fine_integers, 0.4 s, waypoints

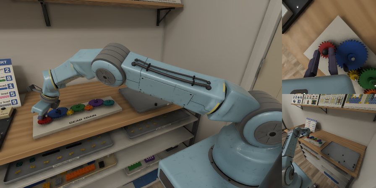R 628 542 66, 23 42 -88, 88 -48 0, 24. Camera -67 413 455, 79 -42 -45, -47 -88 1
62812,54233,6620,-24278,-14380,-6219,2389

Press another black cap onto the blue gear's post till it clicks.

62733,53747,8216,-24275,-14380,-6224,2389
